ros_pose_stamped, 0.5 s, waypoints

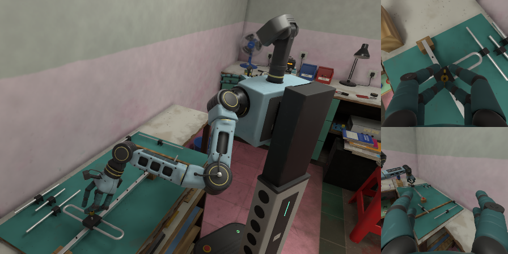R 385 -79 368, 19 98 -7, 98 -18 12, 112, tips 19 -66 131, 19 66 131, -19 66 131, -19 -66 131. L 105 723 131, 1 55 -83, 100 0 0, 14, tips 19 15 131, 19 -15 131, -19 -7 129, -19 8 129. Base. Camera -584 862 804, 71 -53 -47, -56 -83 9
right_pose: {position: {x: 0.3847, y: -0.0790, z: 0.3684}, orientation: {x: -0.536, y: -0.499, z: -0.550, w: 0.403}}
right_gripper: {position: 0.1117}
right_thumb: {thumb_x: 0.0186, thumb_y: -0.0658, thumb_z: 0.1312}
right_index: {index_x: 0.0186, index_y: 0.0657, index_z: 0.1312}
right_middle: {middle_x: -0.0186, middle_y: 0.0657, middle_z: 0.1312}
right_ring: {ring_x: -0.0186, ring_y: -0.0657, ring_z: 0.1312}
left_pose: {position: {x: 0.1049, y: 0.7234, z: 0.1306}, orientation: {x: -0.678, y: -0.677, z: -0.206, w: 0.202}}
left_gripper: {position: 0.0138}
left_thumb: {thumb_x: 0.0186, thumb_y: 0.0147, thumb_z: 0.1308}
left_index: {index_x: 0.0186, index_y: -0.0153, index_z: 0.1312}
left_middle: {middle_x: -0.0186, middle_y: -0.0072, middle_z: 0.1289}
left_ring: {ring_x: -0.0186, ring_y: 0.0075, ring_z: 0.1289}
base: {forward: 0.0000, left: 0.0000, turn_left: 0.000}

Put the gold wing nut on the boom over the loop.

right_pose: {position: {x: 0.3847, y: -0.0791, z: 0.3685}, orientation: {x: -0.535, y: -0.499, z: -0.550, w: 0.403}}
left_pose: {position: {x: 0.1027, y: 0.7252, z: 0.1239}, orientation: {x: -0.674, y: -0.678, z: -0.206, w: 0.208}}
left_thumb: {thumb_x: 0.0186, thumb_y: 0.0148, thumb_z: 0.1308}
left_index: {index_x: 0.0186, index_y: -0.0155, index_z: 0.1313}
left_middle: {middle_x: -0.0186, middle_y: 0.0078, middle_z: 0.1209}
left_ring: {ring_x: -0.0186, ring_y: -0.0080, ring_z: 0.1211}
base: {forward: -0.0001, left: 0.0000, turn_left: 0.000}
